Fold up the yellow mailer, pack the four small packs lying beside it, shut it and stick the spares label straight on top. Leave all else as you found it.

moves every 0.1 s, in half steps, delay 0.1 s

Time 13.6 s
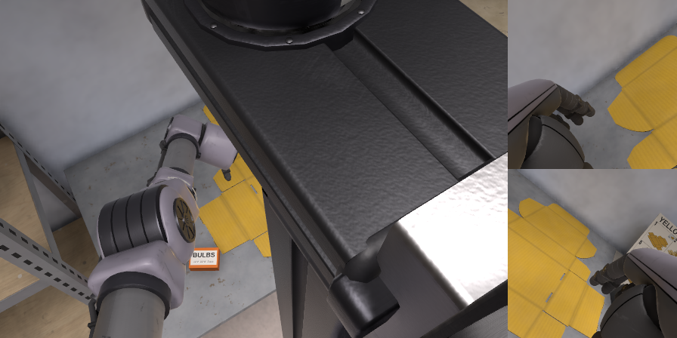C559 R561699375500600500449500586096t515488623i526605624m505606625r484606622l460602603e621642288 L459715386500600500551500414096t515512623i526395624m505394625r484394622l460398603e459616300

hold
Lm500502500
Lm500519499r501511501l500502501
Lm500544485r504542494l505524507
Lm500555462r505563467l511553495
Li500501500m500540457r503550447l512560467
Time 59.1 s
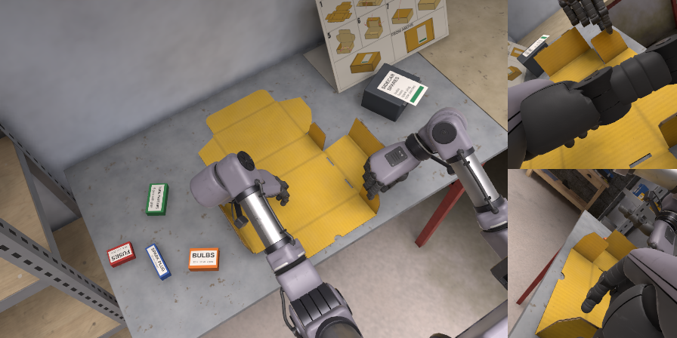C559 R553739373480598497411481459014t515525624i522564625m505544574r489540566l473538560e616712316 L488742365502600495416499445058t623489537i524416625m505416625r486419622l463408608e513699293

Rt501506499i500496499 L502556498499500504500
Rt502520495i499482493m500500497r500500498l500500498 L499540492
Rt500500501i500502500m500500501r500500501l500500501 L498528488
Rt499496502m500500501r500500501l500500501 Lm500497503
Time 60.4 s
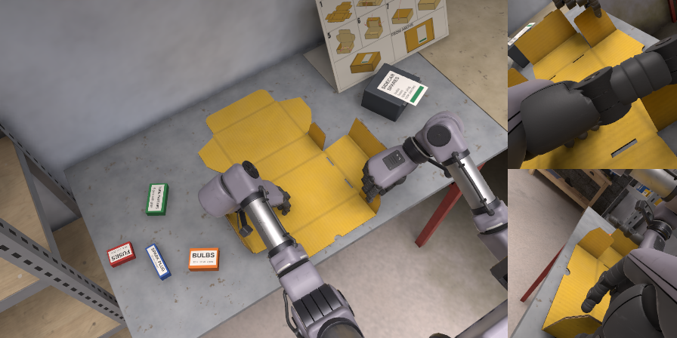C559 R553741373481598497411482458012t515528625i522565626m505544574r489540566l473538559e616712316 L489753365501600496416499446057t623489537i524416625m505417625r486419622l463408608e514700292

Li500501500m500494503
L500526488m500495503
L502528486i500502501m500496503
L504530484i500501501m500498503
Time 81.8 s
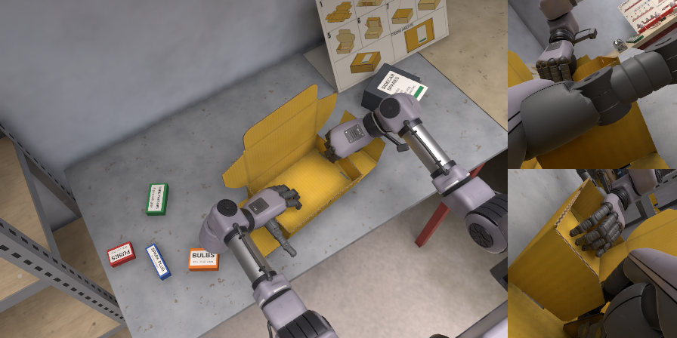C559 R530748405465590525417482447000t514539624i521550625m505545562r488543556l472540551e601705337 L499757368538588527432547443053t623486539i523420625m505415625r486419622l463408608e507703282

L502522498t500496502m500503499
Lt499502499m500504499
Lt499505497m500504499
Lt499507497
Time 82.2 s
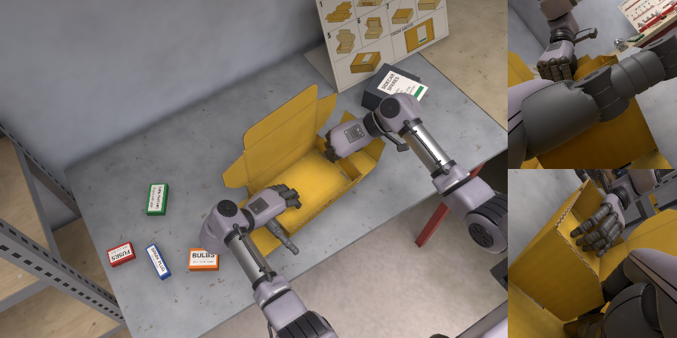C559 R530748405465590525417482447000t514539624i521550625m505545562r488543556l472540551e601705337 L499757369538588528432547444049t623482540i523420625m505416625r486419622l463408608e507704282

L505522497
L506522497t501498502m500499501
L508520499m500498502
L510522499m500497502
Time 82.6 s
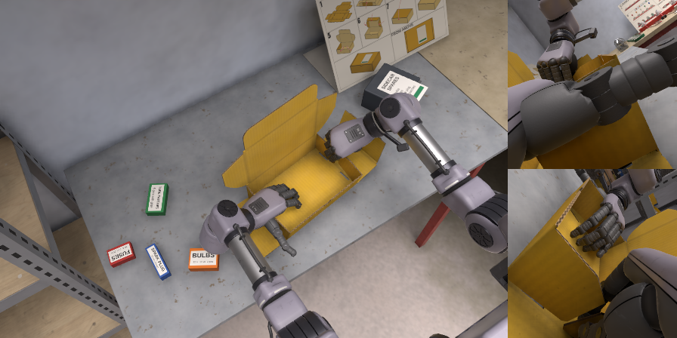C559 R530748405465590525417482447000t514539624i521550625m505545562r488543556l472540551e601705337 L499757369538588528432547444053t623486539i523420625m505416625r486419622l463408608e507704282

L510522499t500498500m500498502
L512522500m500500501
Lm500502499
hold
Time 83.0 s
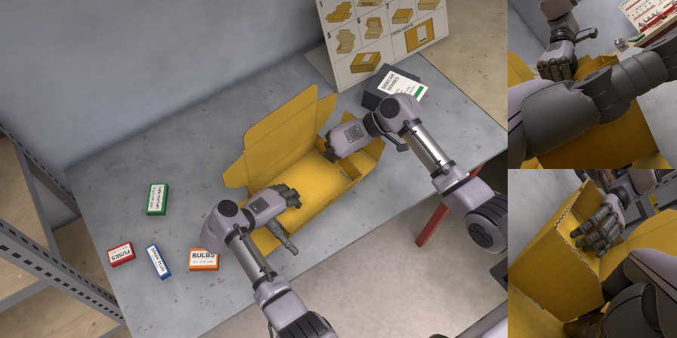C559 R530748405464590525417482447000t514539624i521550625m505545562r488543556l472540551e601705337 L499757369538588528432547443051t623484540i523421625m505414627r486419622l463408608e507704282

hold
L510518497498500498500
L510512497503500494500
L510506497503500492500
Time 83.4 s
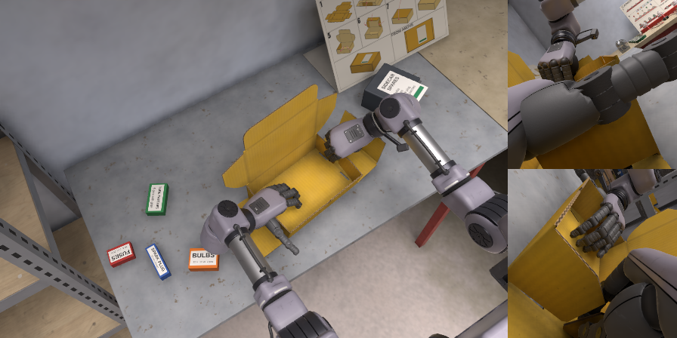C559 R530748405465590525417482447000t514539624i521550625m505545562r488543556l472540551e601705337 L500757369539587529433549444049t623484540i523424625m505416626r486419622l463408608e507704281

L508504497505500493500t500500501
L504506501
L497510506
L495514509t500500501
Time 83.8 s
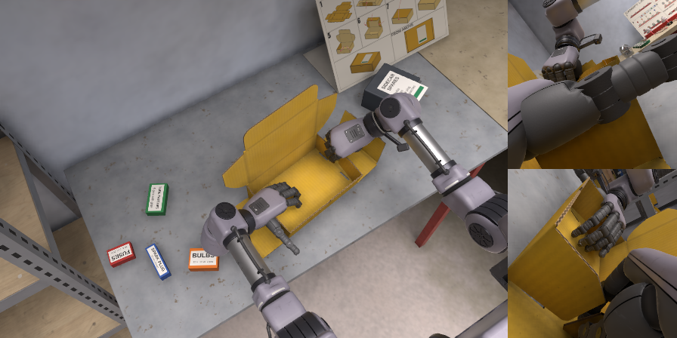C559 R530748405465590525417482447000t514539624i521550625m505545562r488543556l472540551e601705337 L500756370542585531435552445048t623484540i523426625m505416626r486419622l463408608e506704281

L492514511
hold
L502514500
Lt500500499
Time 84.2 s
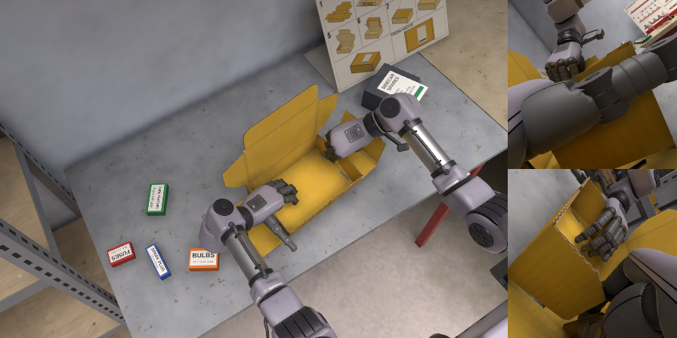C559 R530748405465590525417482447000t514539624i521550625m505545562r488543556l472540551e601705337 L498757372539586533434551445048t623484541i523426625m505416626r486419622l463408608e505702283

hold
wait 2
R502500498500500500500 L502500498500500500500
hold
hold
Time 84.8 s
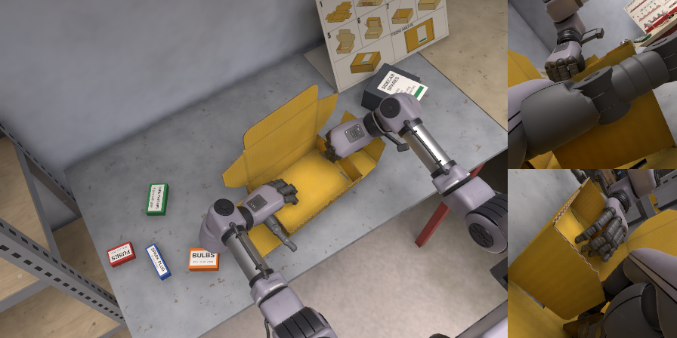C559 R530748405464590525417482447000t515539624i521550625m505545562r488543556l472540551e601705337 L498756372537586534433550445048t623484540i523426625m505416626r486419622l463408608e506703282

R498504500
hold
hold
L498510502499502492500
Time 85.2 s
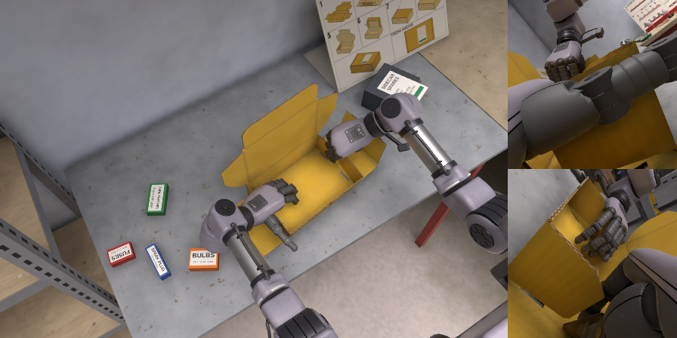C559 R530748405464590525417482447000t515539624i521550625m505545562r488543556l472540551e601705337 L498756372538586533434551445048t623484540i523426625m505416626r486419622l463408608e506703283

L498512502500504488500
L498512500
hold
hold
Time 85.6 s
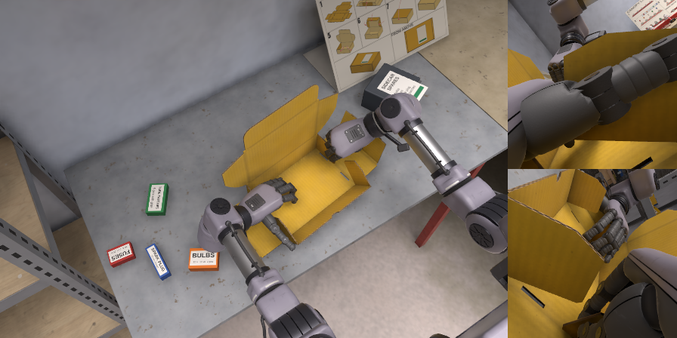C559 R530748405464590525417482447000t515539624i521550625m505545562r488543556l472540551e601705337 L497756373540585534434553446048t623484540i523426625m505416626r486419622l463408608e504701284

hold
L505514497
L506518497
L508520497
L510520497
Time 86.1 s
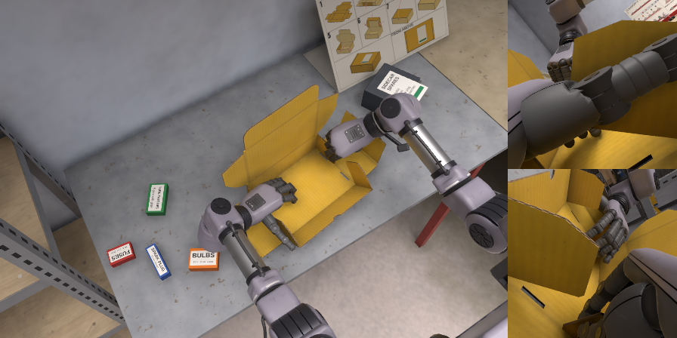C559 R530748405464590525417482447000t515539624i521550625m505545562r488543556l472540551e601705337 L497757373539585535434552446048t623484540i523426625m505416626r486419622l463408608e504701284

L513520496
L513520496
L513520496
hold
hold
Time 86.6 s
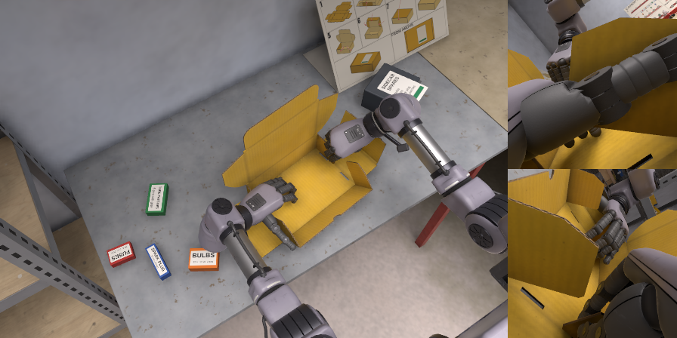C559 R530748405464590525417482447000t515539624i521550625m505545562r488543556l472540551e601705337 L497757373539585535434552446048t623484540i523426625m505416626r486419622l463408608e504702284

Lt500504498i501485500m500496500r500497500
Lt500505498i502482500
Lt500504498i502482499r500497500
L513520496i501493499
Li500499500
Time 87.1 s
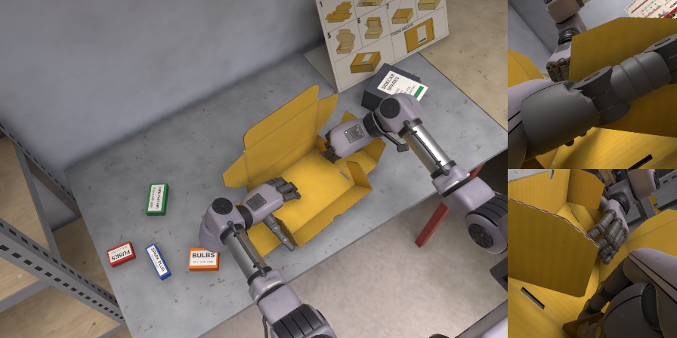C559 R530748405464590525417482447000t515539624i521550625m505545562r488543556l472540551e601705337 L498757373539585535434552446063t623488538i525409625m505412626r486416622l463408608e505702284

Li500503501
hold
hold
hold
L510502485490504486500
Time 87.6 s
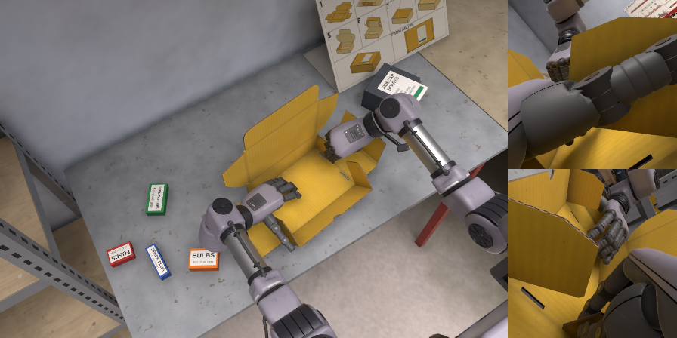C559 R530748405464590525417482447000t515539624i521550625m505545562r488543556l472540551e601705337 L498757374539585535434552446063t623489537i524409625m505412626r486416622l463408608e505702284

L509484477488506484500
L514462470490506486500
L517446466493504495500
L531460452
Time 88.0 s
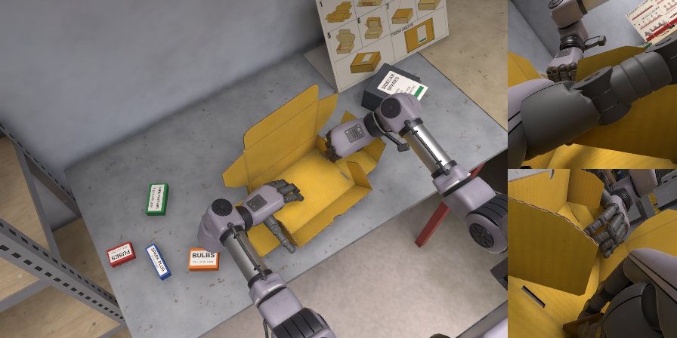C559 R530748405464590525417482447000t515539624i521550625m505545562r488543556l472540551e601705337 L500751369544585529435552445063t623489537i524409626m505412626r486416622l463408608e507705279

L544484441
L548502440
L541508449
L522522471
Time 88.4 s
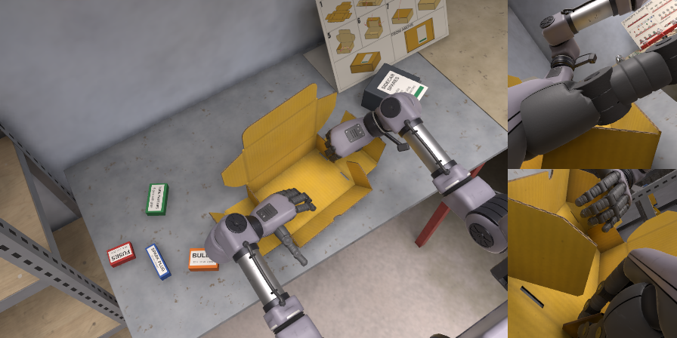C559 R530748405464590525417482447000t515539624i521550625m505545562r488543556l472540551e601705337 L507748359544585528435551444063t623489537i524409626m505412626r486416622l463408608e513709269

L507532491
L500524500
hold
L500506498
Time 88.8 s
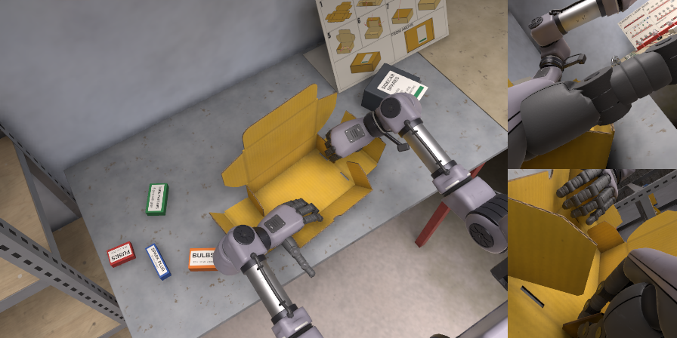C559 R530748405464590525417482447000t515539624i521550625m505545562r488543556l472540551e601705337 L510752356544585528435552445063t623489537i524409626m505412626r486416622l463408608e516710266

hold
L500506500
L490508511502500500500
L479512521503498505500
L474514531
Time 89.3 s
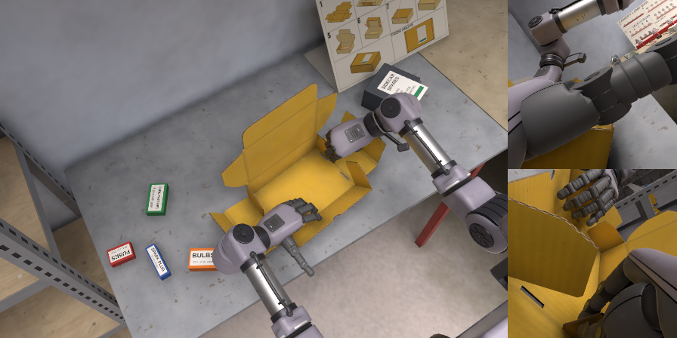C559 R530748405464590525417482447000t515539624i521550625m505545562r488543556l472540551e601705337 L509752356543586528434551445063t623489537i524409626m505412626r486416622l463408608e515710267

L474516531501498504500
L475516533
L475518533502500500500
L477522533
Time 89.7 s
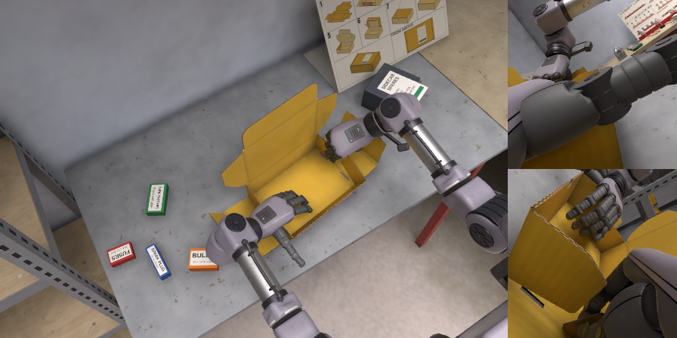C559 R530748405464590525417482447000t515539624i521550625m505545562r488543556l472540551e601705337 L503754363540587530433550445063t623489537i524409626m505412626r486416622l463408608e511707274

L480522530
L487516518
L495510505
hold
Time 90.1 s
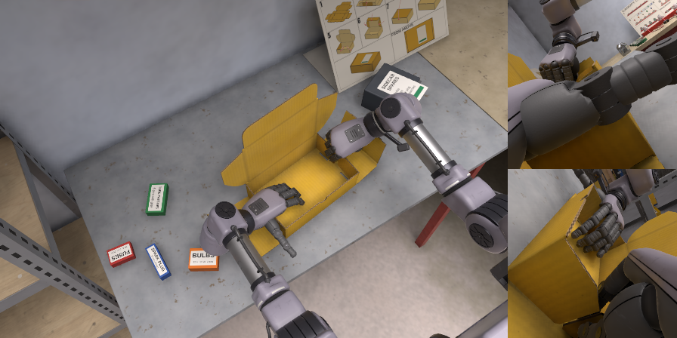C559 R530748405464590525417482447000t515539624i521550625m505545562r488543556l472540551e601705337 L499757369540586530433550445063t623489537i524409626m505412626r486416622l463408608e506703282

hold
hold
hold
L504514499
L506518499
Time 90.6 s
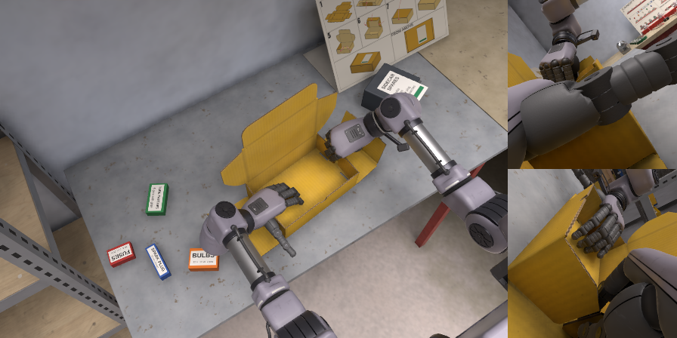C559 R530748405464590525417482447000t515539624i521550625m505545562r488543556l472540551e601705337 L499757369539587531433550445063t623489537i524409626m505412626r486416622l463408608e506703282

L508520497
L508520497
L511522495
hold
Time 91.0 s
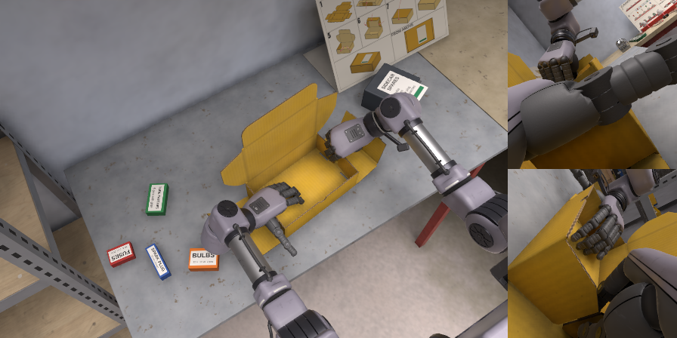C559 R530748405464590525417482447000t515539624i521550625m505545562r488543556l472540551e601705337 L499758370537587531432549445063t623489537i524409626m505412626r486416622l463408608e507703282

hold
L509520493
Lt500497501
Lt500495502
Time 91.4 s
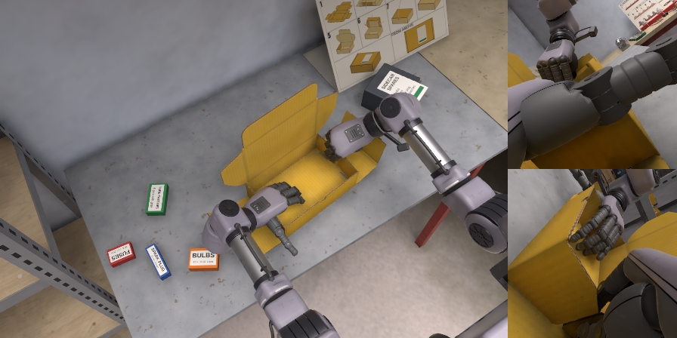C559 R530748405464590525417482447000t515539624i521550625m505545562r488543556l472540551e601705337 L500758370537588531432548445063t623489537i524409626m505412626r486416622l463408608e507704282

Lt500493503
Rt504512496i499487494 L507522491t500493503
R502502498t501504499i499495498 Lt499496502
Rt500499500i500501500 Lt499501499
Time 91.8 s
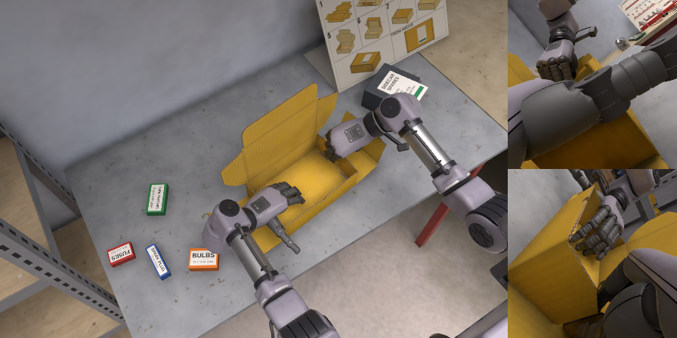C559 R530748405464590525417482447000t515539624i521551625m505545562r488543556l472540551e601705337 L499758370537588531432548445056t623482541i524409626m505411626r486416622l463408608e507704282

R502500498 Lt499504498m500501499
Rt500499500 Lt500501500
R500498498t500499500i500500499 Lt500496503
R502492498t500497500i500503500 Lt500493504
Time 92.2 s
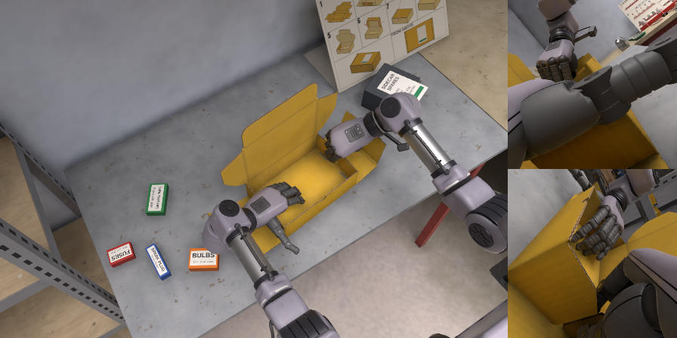C559 R530748405465590525417482447000t514537624i521552626m505545562r488543556l472540551e601705337 L499758370537588531432548445057t623483540i524409626m505412625r486416622l463408608e507704282

R505470497t501493500i501510500m500499503r500499503l500499502
R508450497498500500500t501490500i501512500m500498507r500499505l501498505 L507522493
R516440502490498501500t500489500i501512500m500498508r500499506l501498506 Lt500498501
R523442507480494499500t500489500i501511500m500499507r500499506l500499505 Lm500499501
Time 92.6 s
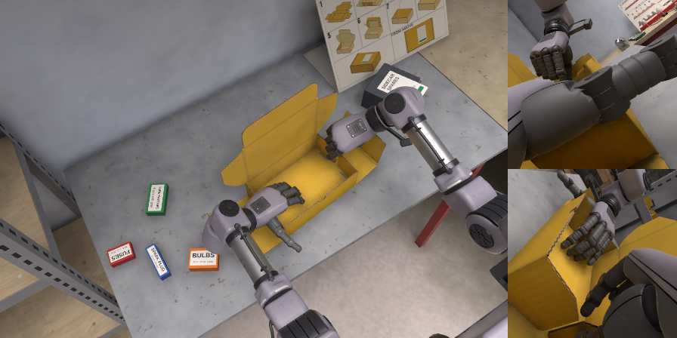C559 R531739405464591522417480447012t515527624i522564625m505543569r488542560l473538556e602705338 L499758370537588531432548445051t623477543i524409626m505412625r486416622l463408608e507704282

R530444514472492500500t500490500i501510500m500501505r500499505l500500503 Lt500501499
R530446516466490501500t500494500m500501503l500500502 L509522493t500504497
R532448516464488501500t500498500r500499502 Lt500507496
R532450518464488501500 Lt500505497m500501500
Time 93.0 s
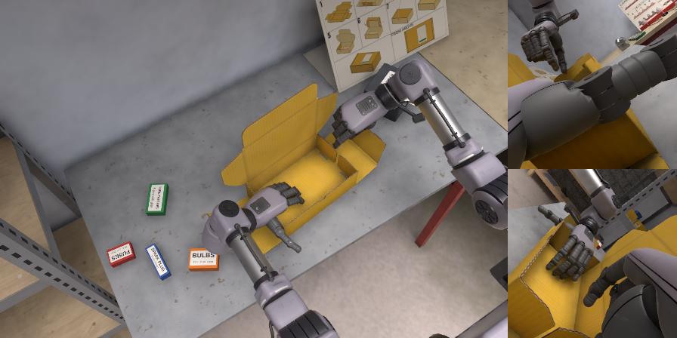C559 R537728407463593499421468447026t515518624i523574625m505544574r489540565l473538559e607699351 L499758370537588531432548445055t623480541i524409626m505411626r486416622l463408608e507704282

R532450516464490501500 Lt500501500m500502500
R530454516466492501500 Lt500496503
R521470509478494501500 Lt500494504m500503499
Lt499495503
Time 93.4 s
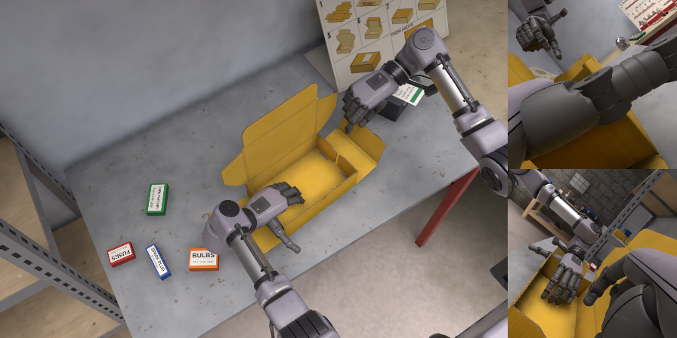C559 R542719409463590478424457451026t515518624i523574625m505544574r489540566l473538559e609693361 L499758371537588531432548445055t623480542i524409626m505412626r486416622l463408608e507704282

Lt499495502m500503499
hold
Lt500495502m500501500
Lt500495502m500500501
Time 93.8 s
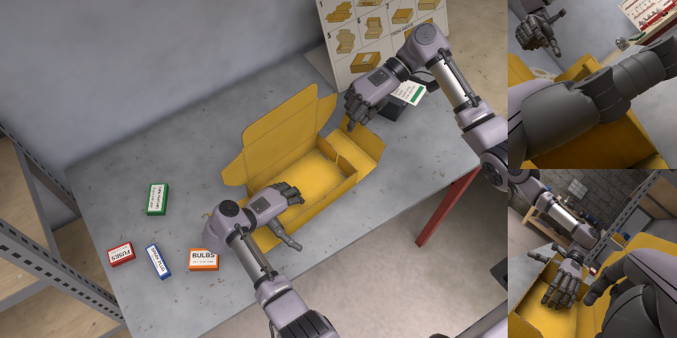C559 R543718409463590476425456451026t515518624i523574625m505544574r489540566l473538559e610692363 L499758371537588531432548445049t622475544i524409626m505413624r486416622l463408608e507704282

R502502500 Lt500497501m500499502
R502502502
hold
Lt500526487m500501499
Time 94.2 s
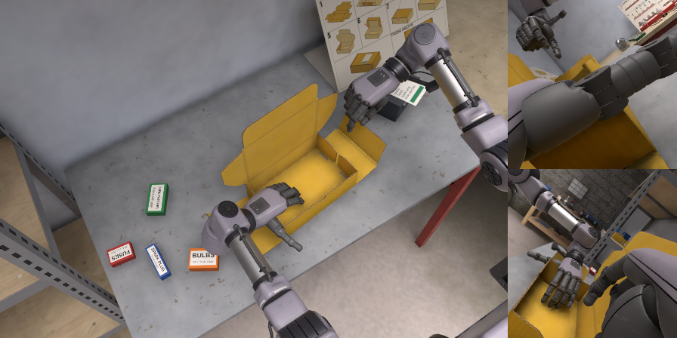C559 R543718410463590476425456451026t515518624i523574625m505544574r489540566l473538559e610691363 L499758370537587532432549445047t622473545i524409626m505412626r486416622l463408608e507704282

Lt499529485m500501498
Lt498524488
Lt497511495
Lt500498501m500499501
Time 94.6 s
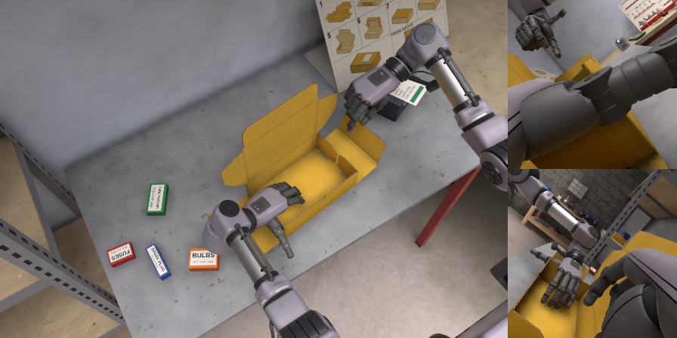C559 R543718410463590476425456451026t515518624i523574625m505544574r489540566l473538559e609691363 L499758370537588531432548445076t621502531i524409626m505413624r486416622l463408608e507704282

Lt502491505
Rt500498501i500504502m500500504r500500501 Lt503482509
Rt500489502i501513503m500501519r500499512l500499504 Lt501478511m500500501
Rt500478500i502524500m500520540r500508536l501500524 Lt498477510m500500501
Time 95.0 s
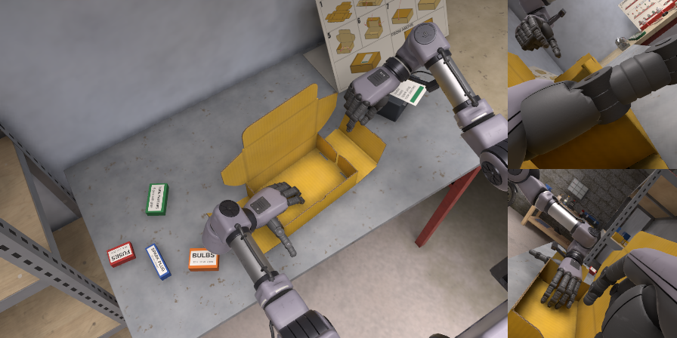C559 R543718410463590476425456451028t515517625i523577627m505543577r489540567l473538559e609691363 L499758370537588531432548445064t623489537i524409626m505411625r486416622l463408608e507704282

Rt500474498i502524498m500554545r497542553l496521546 Lt497483507m500501501
Rt500481497i502517496m500553529r496559542l490552542 Lt499496501
Rt500490498i501508498m500536509r496554517l487563517 Lt502514493m500502500
Rm500518500r497529500l491542497 Lt501525489m500503499
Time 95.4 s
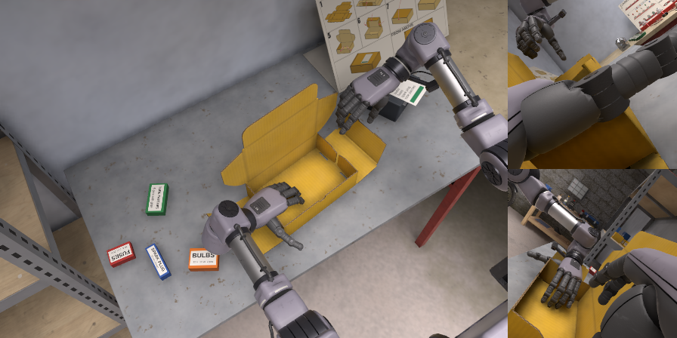C559 R543718410463590476425456451096t515489623i526605624m505597626r485593624l464584610e609691363 L499758370537587531432549445051t622476543i524409626m505411626r486416622l463408608e507704282

Ri500501500r499513498l497515495 Lt499524490
Rl499505497 Lt496519492m500503499
hold
R513506506498502502500 Lt499504497m500502500
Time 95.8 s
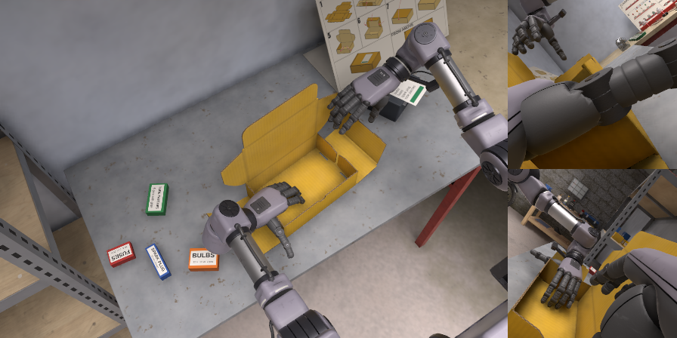C559 R543718410463590476425456451096t515488623i526606624m505606625r484606622l461600604e609691363 L500758371537588531432548445075t621501532i524409626m505412625r486416622l463408608e507704282

R543520524495510509500l500499501 Lt500501498m500501500
R568538535492516515500 Lt500500497
R558562530492514513500l500500501 Lt500501498m500500501
R528576514495508509500l500501499 Lm500499501
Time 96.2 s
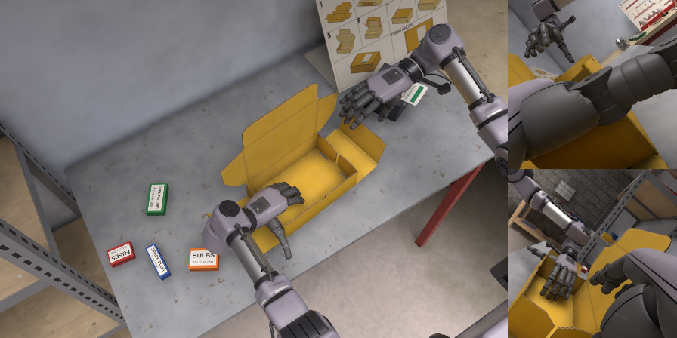C559 R553725416455586475425448459096t515488623i526606624m505606625r484606622l461601604e619691365 L500758371537587531432548445077t620503529i524409626m505413625r486416622l463408608e507704282

R493578493497502508500 Lt499501500m500498502
R473570478497500504500 Lt499502500
R460562470497498504500
R458550468 Lm500502499
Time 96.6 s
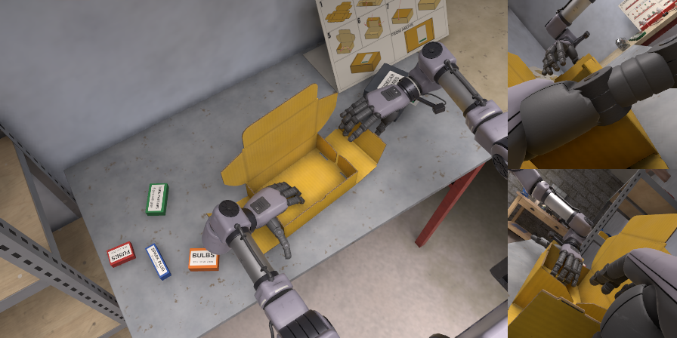C559 R549739413451583474427444461096t515488623i526606624m505606625r484606622l461599605e615690366 L499758370537588531432548445079t620504529i524409626m505410626r486416622l463408608e507704282

R462528471 Lm500503498
R468504471500498502500 Lm500503497
R471472476495492507500 Lm500504497
R471452476492486515500
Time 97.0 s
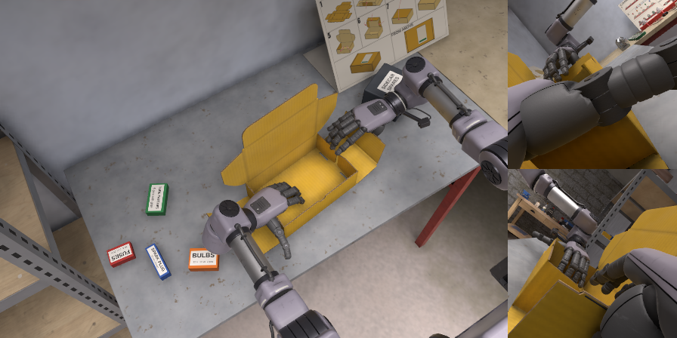C559 R541741407449581471430441460096t514486622i526606624m505606625r484606622l461599605e608691363 L499758370537588531432548445078t620504529i524409626m505414623r486416622l463408608e507704282

R467446475489486519500t501502501 Lm500499501
R460452468487488520500t501505502 Lt500500499m500497502
R453462461485494522500 Lm500497503
R457476462485498520500t500506502 Lm500498503
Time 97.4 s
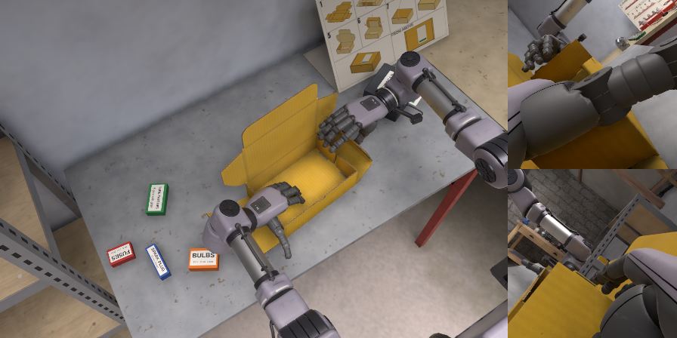C559 R532731401441571461441429460096t515485622i526606624m505606625r484606622l461599605e605690363 L499758371537588531432548445079t620504529i524409626m505412625r486416622l463408608e507704282

R475490474490500513500t500505502 Lm500499503
R491498489t500505502 Lt499501500
Lm500502500
Lm500503498
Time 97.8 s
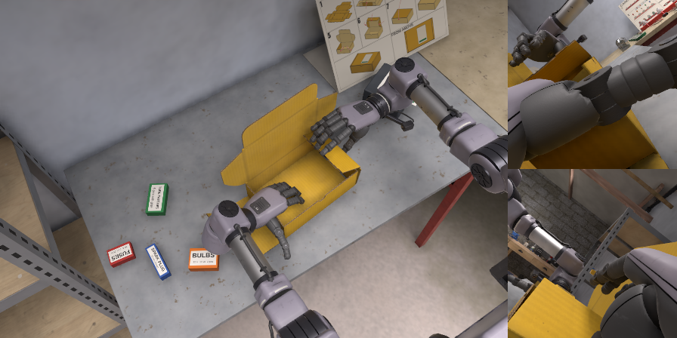C559 R529729398438566458445425463096t515488623i526606624m505606625r484606622l461599605e604691362 L499758370537587532432549445080t619505528i524409626m505410627r486416622l463408608e507704282

Lm500503497
Rt501503501i500498501m500498500r500497500l500499501 Lm500503497
Rm500484501r501490501l501493503 Lt500501500m500503497
Ri499485504m500482501r502482503l503487505 Lt499501499m500502499
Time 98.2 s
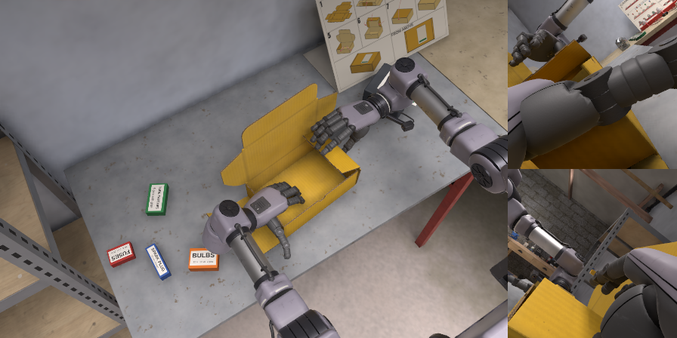C559 R529729398438566458445425463096t515488623i526604625m505604625r484604622l461598605e604691362 L499758371537588531432548445079t619505528i524409626m505413624r486416622l463408608e507704282

Ri498482504m500487502r502482502l503485505 Lm500500501
Ri498482503m500487501r502482500l503485503 Lt499501499m500498502
Ri498481501m500487500r502482499l503485502 Lm500498503
Ri498481500m500486500r502482498l503485501 Lm500499503
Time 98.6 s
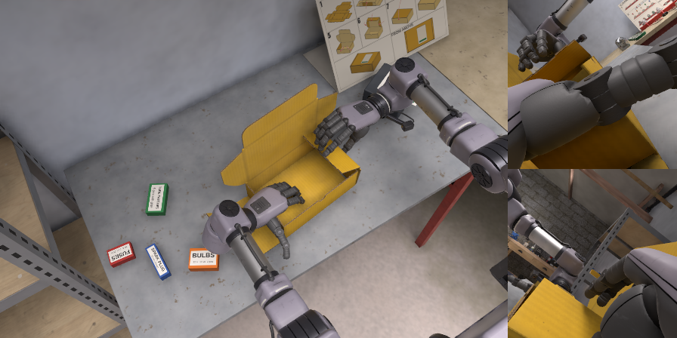C559 R529729398438566458445425463078t515488623i524581629m505581627r486578624l466577611e604691362 L499758371537588531432548445081t618507527i524409626m505412625r486416622l463408608e507704282

Ri498482498m500487499r501485498l503485500 Lm500499503
Ri498482497m500487499r501486497l503486499
Ri499485497m500487498r501487497l502490498 Lm500500501
Ri499488496m500487497r501487497l501493498 Lm500502499
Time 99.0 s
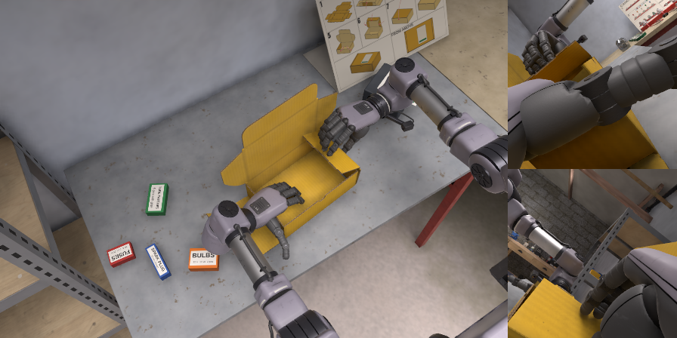C559 R529729398438566458445425463060t515488623i522560627m505566626r488561621l469560611e604691362 L499758370537587532432549445082t618507527i524409626m505410627r486416622l463408608e507704282

Rm500487496l501495498 Lm500502497
Ri500495497m500490497l501495498 Lm500501497
Ri500497498l501496498 Lm500501497
Ri500499499 Lm500501499
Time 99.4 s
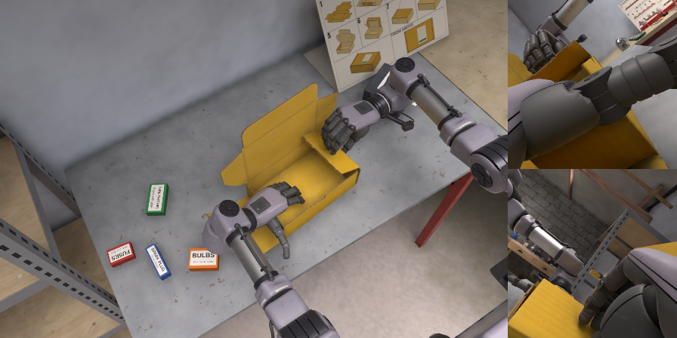C559 R529729398438566458446425463046t515489623i521549622m505550622r489550619l471551607e604691362 L499758371537588531432548445081t618507527i524409626m505412623r486416622l463408608e507704282

Lm500500501
R500500498
Lt500501500
Lm500500501
Lm500500502
hold
R499502496503500496500 Lm500501502
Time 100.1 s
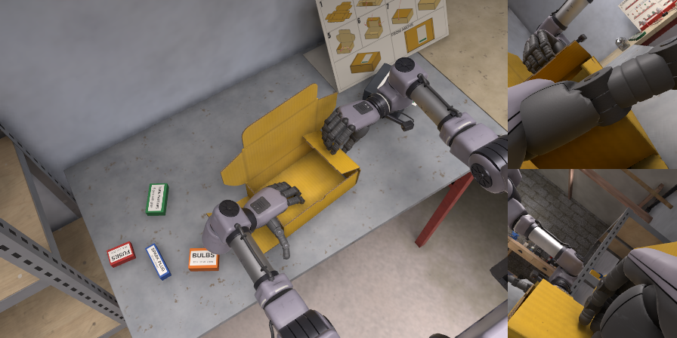C559 R529729398438566458445425463046t515489623i521549622m505550622r489550619l471551607e604691362 L499758371537587531432548445081t618507528i524409626m505411626r486416622l463408608e507704282

R495506491510500485500
R489510488516500474500 Lm500502500
R488512486520500468500i500500501 L509524493m500502499
R485512488520500468500 L509524493m500503498
